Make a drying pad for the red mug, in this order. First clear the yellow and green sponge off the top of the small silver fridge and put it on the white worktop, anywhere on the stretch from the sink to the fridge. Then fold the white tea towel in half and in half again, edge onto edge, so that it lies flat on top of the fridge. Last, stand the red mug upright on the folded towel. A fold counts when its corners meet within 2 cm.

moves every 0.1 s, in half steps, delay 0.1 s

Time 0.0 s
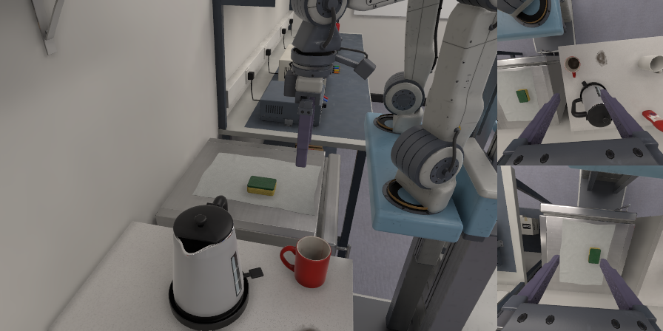C532 R547601521500600500477500403080e611510498 L527581389500600500477500403080e598510408

hold
R499506503500496500500 L499506509
R495514510500490500494 L497516522
R490530520500480500500 L495532544
R486544531500472500496 L493550569
R481558537500462500500 L490566589
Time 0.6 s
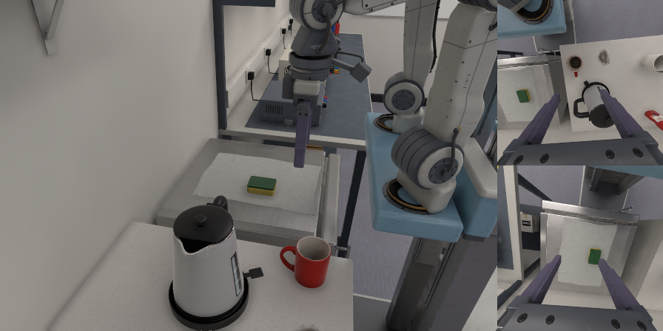C532 R546604523500600500483500401070e609511499 L527584393500600500477500403080e598510407

R477568542500456500495 L489578604
R476572547500452500500 L487582611
R477574549500452500496 L486584615
R477574549501452502500 L486584615
R475574549501452502495 L486586615
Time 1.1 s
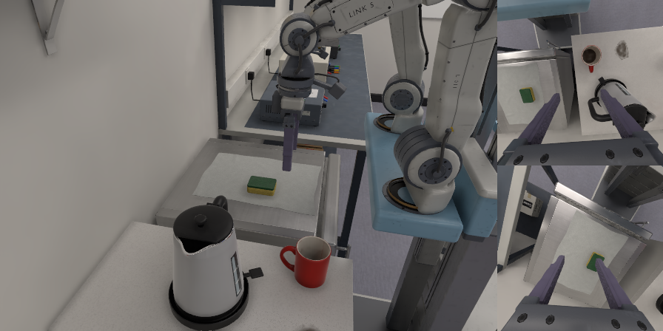C532 R541619533500600499518499402061e594514507 L524602417500600499477499403080e591510407

R475574547501452502500 L486586615
R475574549500452500496 L486586615
R476574547502450499500 L487586617
R477574549502450499496 L487586617
R476574547501450502500 L487586617
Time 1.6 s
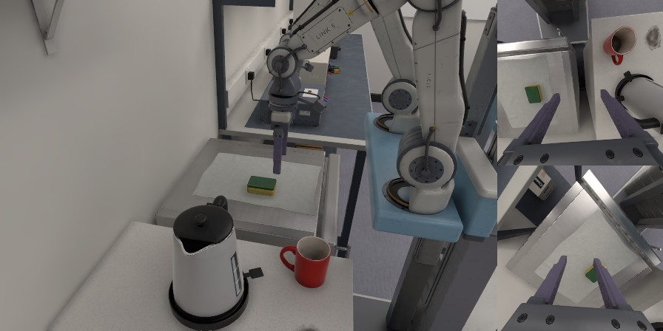C532 R536633542500600500548500412048e584519514 L521618439500600499477499403080e578512413

R475574549501452502495 L486584615
R475572549501452502500 L486584615
R475572547500452500496 L485586616
R476574547500452500500 L486586615
R477574549500452500495 L486586615
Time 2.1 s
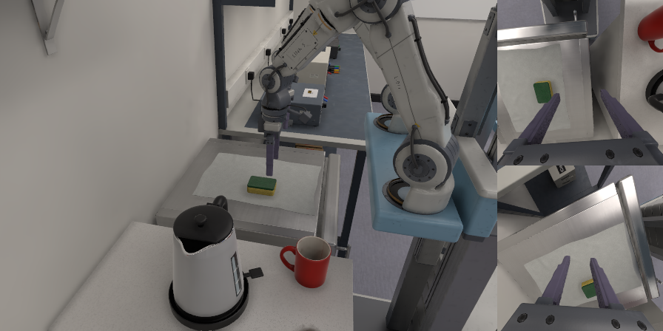C532 R530650553500600499577500436039e570530527 L518637465500600499477499403080e560522433

R477574549500452500500 L486586615
R477574549503452501497 L486586615
R478570544503454501500 L486586615
R480562539501458502500 L488584613
R484550531500466500500 L487578607
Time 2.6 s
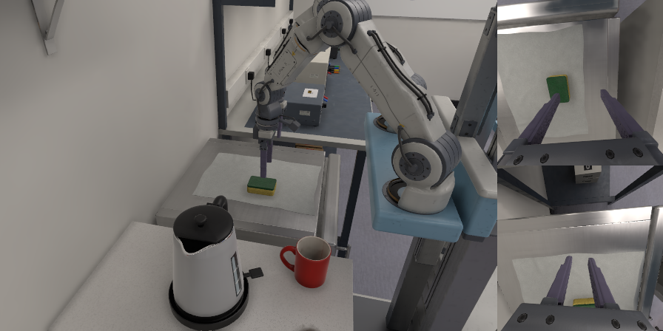C532 R526665562500600500594500465031e562543536 L515655489500600499477499403080e551539452

R487536524500476500500 L490570595
R492520513500486500500 L491556576
L495538551
R499502503 L496522531
hold
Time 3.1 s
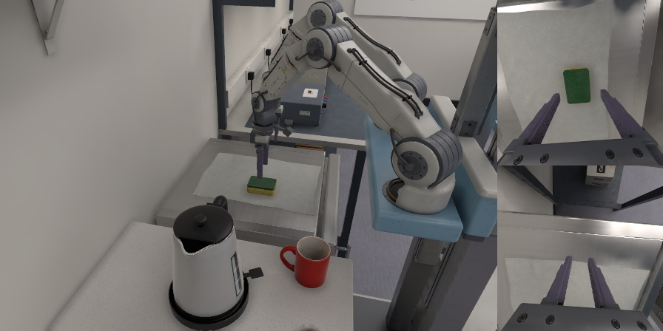C532 R524669566500600500597500476031e560548538 L514666503500600499477499403080e548552462

L498504507
hold
hold
L500504500
L500522500
L501544502
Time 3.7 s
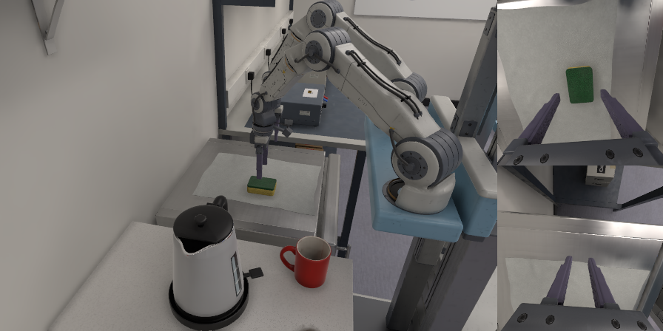C532 R524669566500600500597500476031e560548538 L514667504500600500477500403080e547553463

L499566503
L499578504
L499576503
L500564500
L500542500
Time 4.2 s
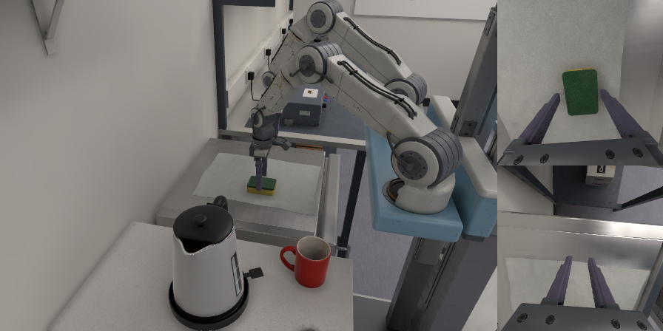C532 R524669566500600500597500476031e560548538 L514680505500600500477500403080e545562466

hold
L500508500
hold
hold
L500500500500500500468
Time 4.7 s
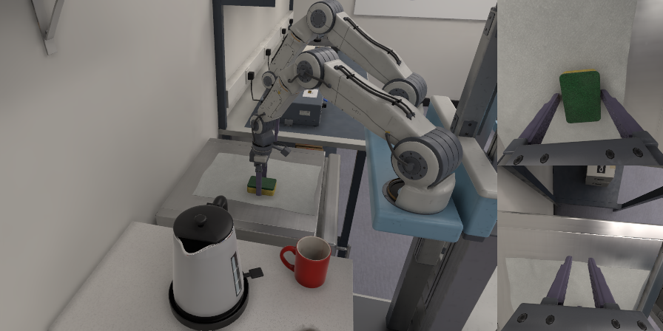C532 R524669566500600500597500476031e560548538 L514684505500600500477500403080e544566467

hold
hold
hold
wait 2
L497476497
L492452490
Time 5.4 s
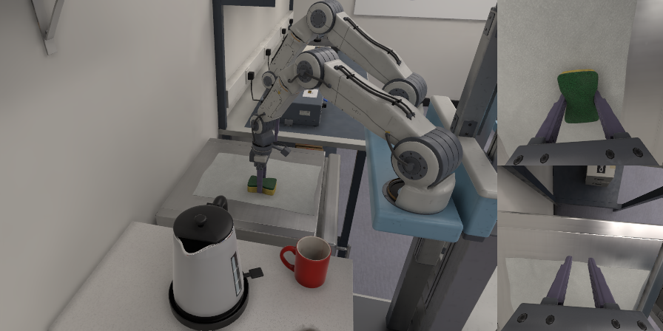C532 R524669566500600500597500476031e560548538 L514684505500600500477500403049e544566467

L480434475500508500500
L468434458500516500500
L450444437500528500500
L435454419500536500500
L424460406500540500500
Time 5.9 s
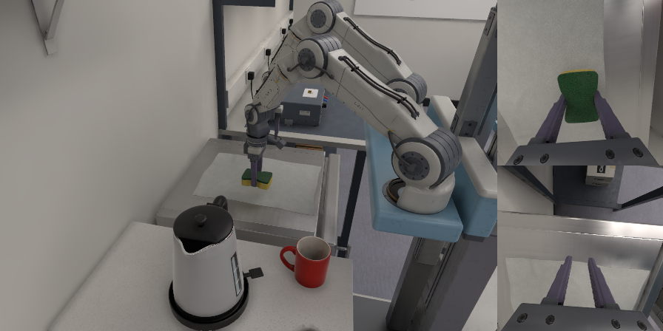C532 R524669566500600500597500476031e560548538 L507672497500600500467500406049e543557461

L418464398500542500500
L416464396500542500500
L415464395498544501500
L414464397498544501500
L416466396498544501500
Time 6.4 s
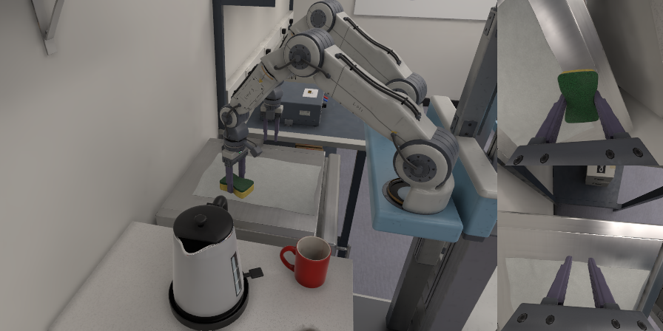C532 R524669566500600500597500476031e560548538 L490665477500600500440500420049e535551448

L415470395500544500500
L415474395500544500500
L415482395500542500500
L414488393498542501500
L414494393498542501500
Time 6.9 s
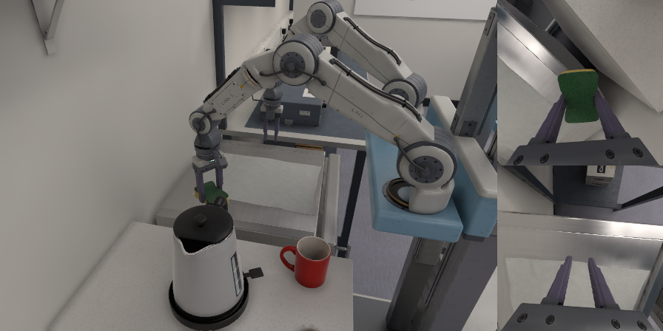C532 R524669566500600500597500476031e560548538 L471659453501600500417501444049e526552432

L413496393499544503500
L413498393500544500500
L413498393500544500500
L417500398500542500500
L426508406501540502500
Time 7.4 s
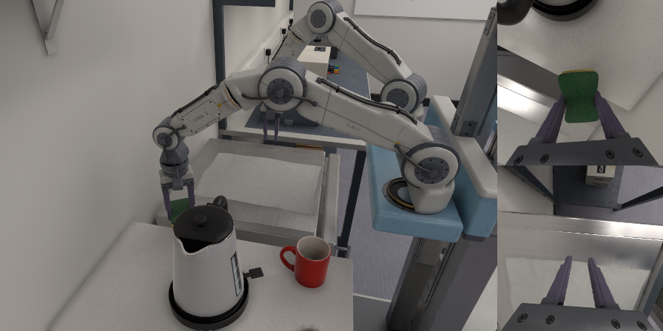C532 R524669566500600500597500476031e560548538 L455659433501600500405501469049e519560422

L445530430499528503500
L465554455
L484560480498506501500
L493552492
L497532499
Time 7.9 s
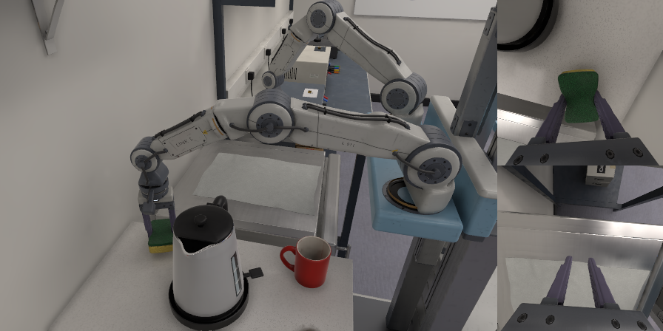C532 R524669566500600500597500476031e560548538 L446666422500600500401500484049e513574415

L500518500500500500531
hold
hold
hold
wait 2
R496500484 L501476502
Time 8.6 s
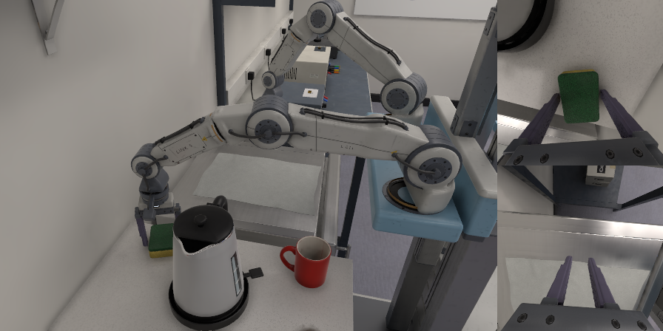C532 R524669566500600500597500476031e560548538 L445670422500600500401500484080e513578415

R493500469 L504452505500502500496
R487500447 L521432522500504500500
R486500437 L541430543500508500489
R486500439 L563454569500512500500
R491500450 L579484584500516500494
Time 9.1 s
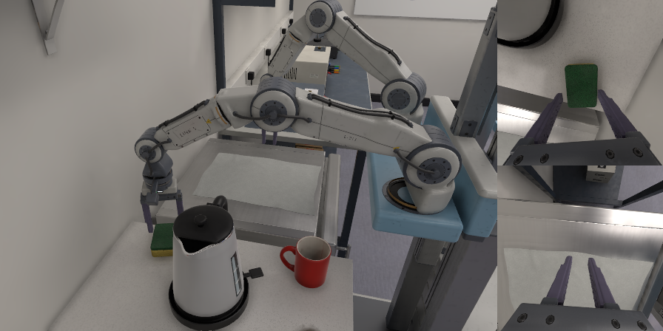C532 R522669556500600500597500476031e558546533 L451659428500600500401500488069e517564418

R493500469 L588508596500518500500
L591516599500518500493
L593518598500518500500
L593520598502518499494
L593520598502518499500
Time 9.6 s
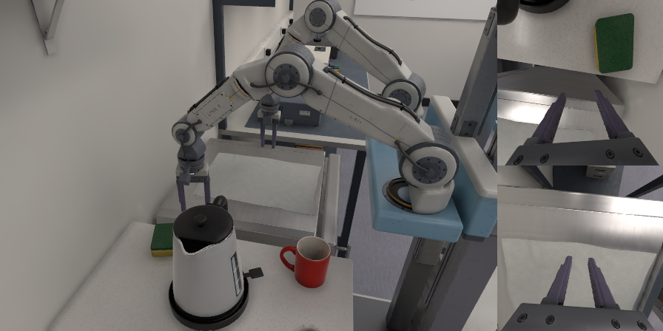C532 R521669552500600500597500476031e557545531 L469661448499600500400499501050e525553429

L593520598502518499494
L593520598499518498500
L593520598499516498493
L591520599500516500500
L591520599500518500495
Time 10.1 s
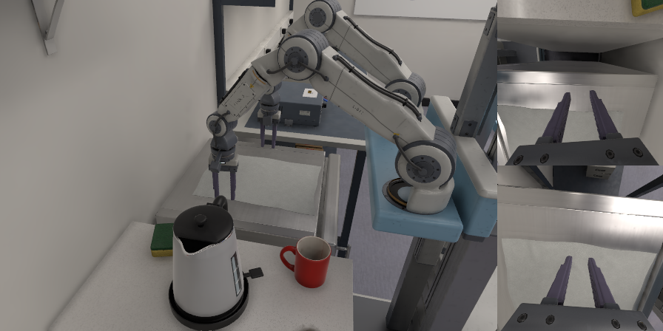C532 R521669552500600500597500476031e557545531 L486665466500600500401500512037e531550439

L587520594500518500500
L579518584502516499500
L562514565502512499500
L542508545
L524504525500504500500
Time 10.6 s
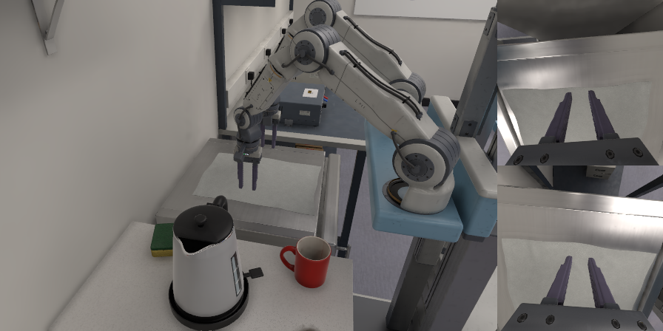C532 R521669552500600500597500476031e557545531 L502669483500600500403500523032e539550451

L512502515500502500497
L506502506500502500497
hold
hold
hold
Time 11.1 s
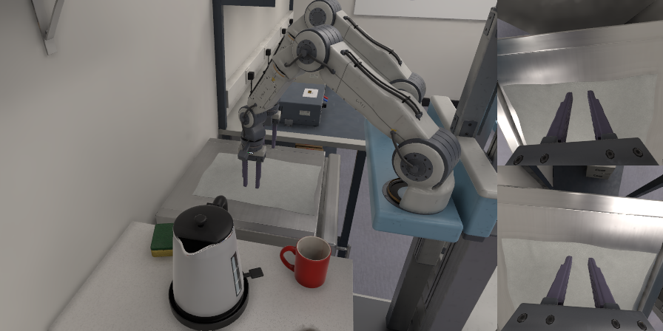C532 R521669552500600500597500476031e557545531 L505669486500600500403500524029e541550454

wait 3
R503518501 L501516504
R503536503 L504536505
R506556504 L507556508500502500500
R506564504 L507566508
R504560505 L506562506
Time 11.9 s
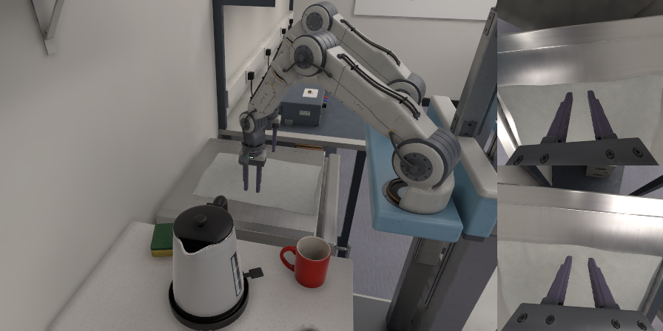C532 R521675553500600500597500476031e555549532 L505675487500600500403500525029e540553455

R503554503 L504554505500502500500
R501544502 L501544502
R502536499 L501536502
R500526500 L500526500
L500514500
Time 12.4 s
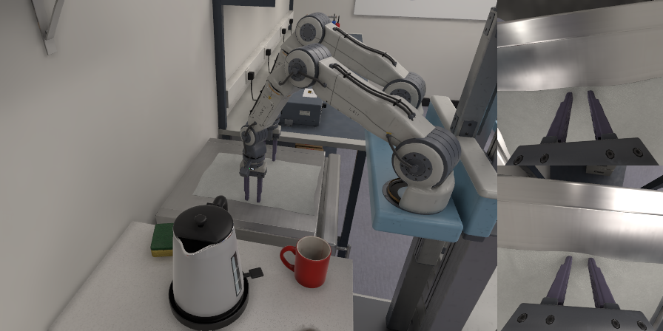C532 R522686553500600500597500476031e552557535 L506686487500600500403500526029e537561458

R500510500500502500497
hold
hold
R502510499500500500500
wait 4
R500508500500500500490 L500508500500500500490
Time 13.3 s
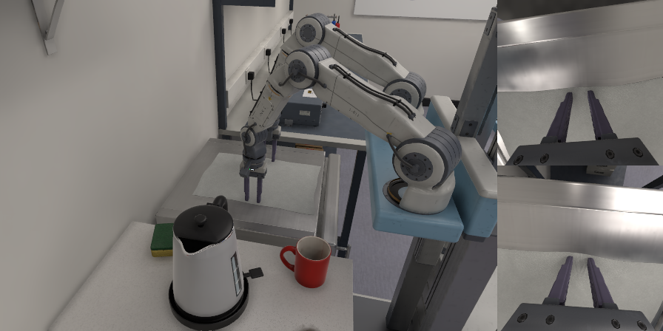C532 R522686553500600500597500475028e551557535 L506686487500600500403500526029e537562459

R501508502500500500490 L501508502500500500490
R501508502500500500490 L501506502500500500490
R501506504500500500491 L503506503500500500490
R503506503500500500494 L503506503
R503506503500500500495 L503506503502500499495
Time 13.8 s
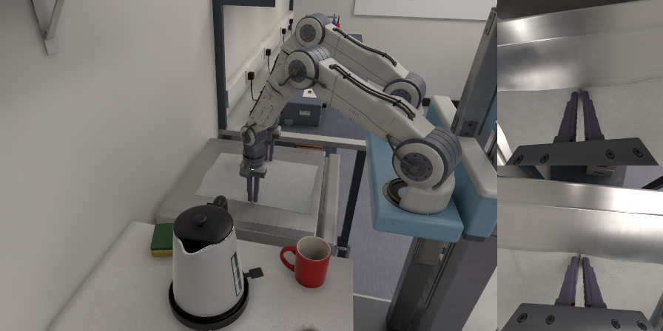C532 R522686554500600500597500475005e551557535 L506686488500600500403500526009e537562459

R503506503 L503506503
R503506503
L503506501
hold
hold
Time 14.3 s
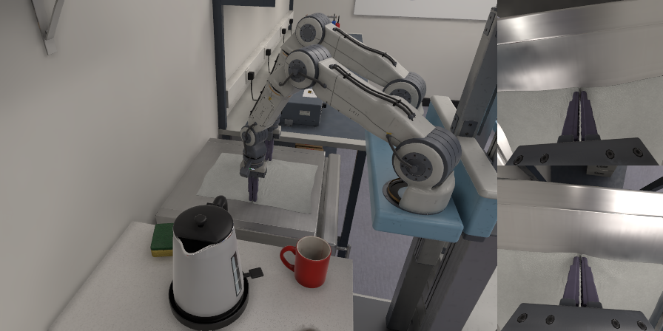C532 R522686554500600500597501475002e552557536 L506686488500600500403500526002e537562459

R500482500 L500486500
R496456499 L500464500
R480422497500498500500 L493434498
R464400494500494500500 L485410495500498500500
R441394489499488498500 L473400489500492500500
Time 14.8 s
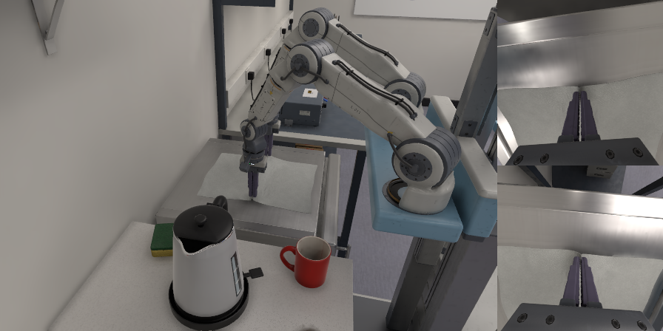C532 R520678554500600500597500476002e553553534 L506679488500600501403500526002e538559458

R426396489499484498500 L464398483500484500500
R414400486500480500500 L457396481500478500500
R409404484500480500500 L453398481500478500500
R407404485500480500500 L450398480498478501500
R407404485500482500500 L449398478497480499500
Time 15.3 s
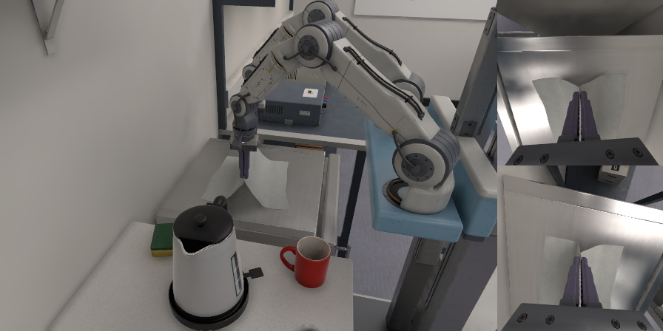C532 R504657552500600500599500488002e555546527 L498658485500600501401500514002e541547450

R407404485498482501500 L449398478499480498500
R409406484498482501500 L449400478500480500500
R412412485500482500500 L453406481500480500500
R419418487500482500500 L458416483500482500500
R435434490500486500500 L465432485500486500500
